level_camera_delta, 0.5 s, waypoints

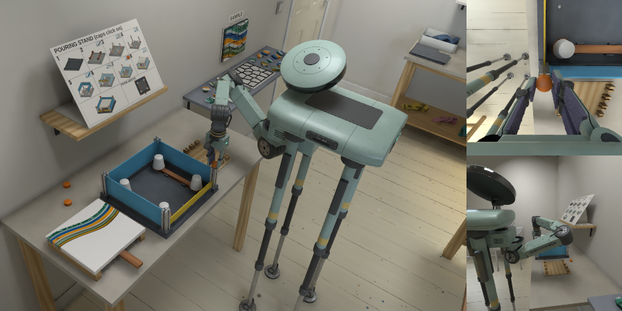R 48 1099 1330, 1 100 -1, -84 1 54, 28. Base. Camera 2085, 7 62 78, 99 -11 0

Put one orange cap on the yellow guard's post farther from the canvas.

R500518500500500500490 B500500500
